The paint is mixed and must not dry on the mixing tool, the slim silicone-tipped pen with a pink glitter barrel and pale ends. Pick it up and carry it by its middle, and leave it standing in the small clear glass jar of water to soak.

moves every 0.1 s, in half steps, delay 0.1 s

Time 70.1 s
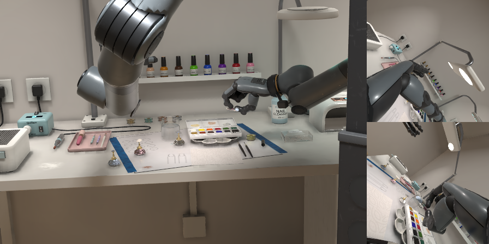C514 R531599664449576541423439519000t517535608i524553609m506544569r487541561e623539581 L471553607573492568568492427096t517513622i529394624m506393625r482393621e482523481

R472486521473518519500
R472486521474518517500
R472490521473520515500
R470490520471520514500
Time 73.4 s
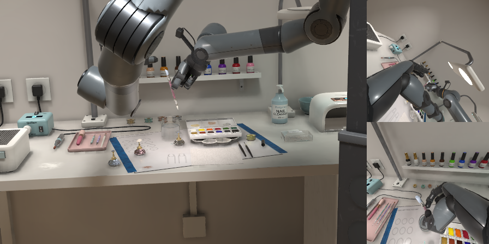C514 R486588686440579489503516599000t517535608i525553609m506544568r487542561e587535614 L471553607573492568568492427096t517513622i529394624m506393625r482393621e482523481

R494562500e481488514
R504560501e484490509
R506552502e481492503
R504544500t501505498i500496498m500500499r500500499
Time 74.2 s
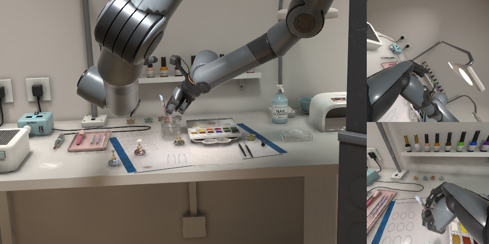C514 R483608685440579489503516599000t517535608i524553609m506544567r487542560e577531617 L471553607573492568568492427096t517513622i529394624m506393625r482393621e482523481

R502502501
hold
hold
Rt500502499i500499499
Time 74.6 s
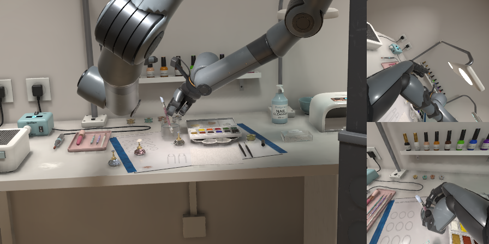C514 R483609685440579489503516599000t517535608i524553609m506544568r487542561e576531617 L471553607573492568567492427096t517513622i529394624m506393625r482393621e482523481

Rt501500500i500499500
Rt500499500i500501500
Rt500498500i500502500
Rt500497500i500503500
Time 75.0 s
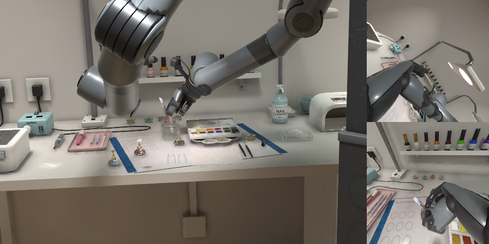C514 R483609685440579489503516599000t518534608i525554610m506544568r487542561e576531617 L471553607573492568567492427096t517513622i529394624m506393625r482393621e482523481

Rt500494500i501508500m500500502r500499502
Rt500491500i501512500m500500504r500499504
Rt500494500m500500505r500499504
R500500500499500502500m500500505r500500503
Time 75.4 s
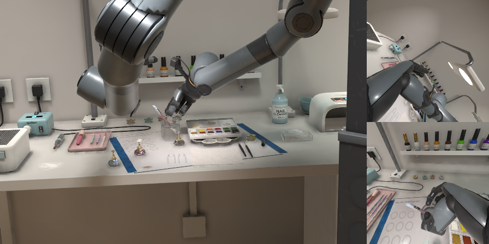C514 R483609685440579489503516599010t517527608i525563609m506544571r487541564e576531617 L471553607573492568567492427096t517513622i529394624m506393625r482393621e482523481

Rr500500502
R504494501
R510484502
R518474503
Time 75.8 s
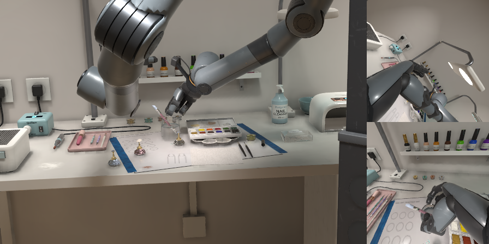C514 R483608686439578489503516599013t517526608i526567609m506544574r487541566e577531617 L471553607573492568567492427096t517513622i529394624m506393625r482393621e482523481

R526466504
R536458506
R546450508
R555446509
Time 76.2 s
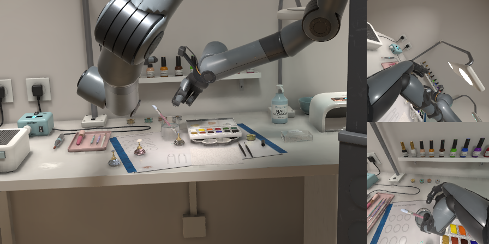C514 R490600687439578489503516599013t517526608i526567609m506544574r487541566e587534617 L471553607573492568567492427096t517513622i529394624m506393625r482393621e482523481

R556446510e575500511
R553452508e566494512
R540464507
R524478505
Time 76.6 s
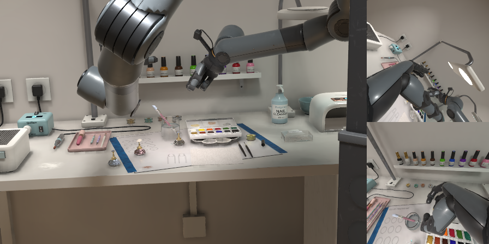C514 R502589689439578489503516599013t517526608i526567609m506544575r487541566e603534619 L471553607573492568567492427096t517513622i529394624m506393625r482393621e482523481

R510492502
hold
hold
hold
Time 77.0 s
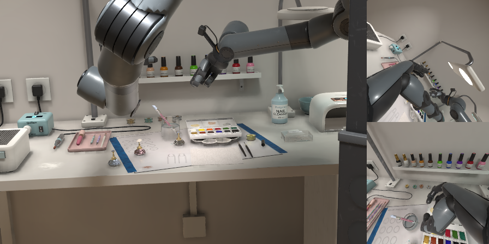C514 R504587689439578489503517599013t517526608i526567609m506544575r487541566e606534619 L471553607573492568567492427096t517513622i529394624m506393625r482393621e482523481

hold
hold
hold
hold
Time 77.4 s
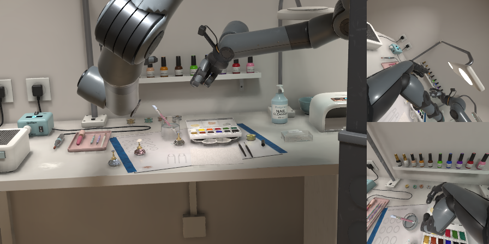C514 R504587689439578489503517599013t517526608i526567609m506544575r487541566e606534619 L471553607573492568568492427096t517513622i529394624m506393625r482393621e482523481

hold
hold
hold
hold
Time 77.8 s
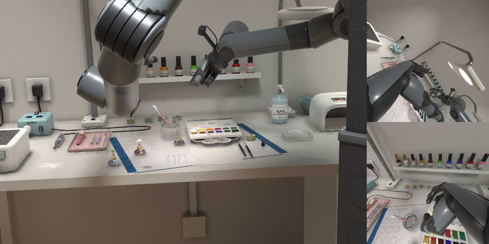C514 R504588689439578489503517599013t517526608i526567609m506544575r487541566e606534619 L471553607573492568568492427096t517513622i529394624m506393625r482393621e482523481

done
